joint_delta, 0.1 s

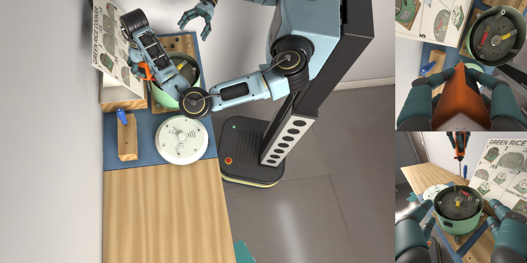R joints -12 28 2 114 88 -66 23, 428 -138 1029, 35 86 -38, 93 -37 0, 100, tips 19 -58 131, 19 58 131, -19 58 131, -19 -58 131. L joints 67 28 -56 82 65 -108 82, 542 159 1106, 0 0 -100, -78 -62 0, 18, tips 19 17 128, 19 -17 130, -19 -17 130, -19 17 130. Torso joints 837. Base. Camera 237 772 1971, 7 -42 -90, -98 -20 2

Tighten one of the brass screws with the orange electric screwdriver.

R499500500500500500500500t500501500i500499500m500500500r500501500 L546462413518558533483485t499468479i500549455m500548456r500452455 B500500500
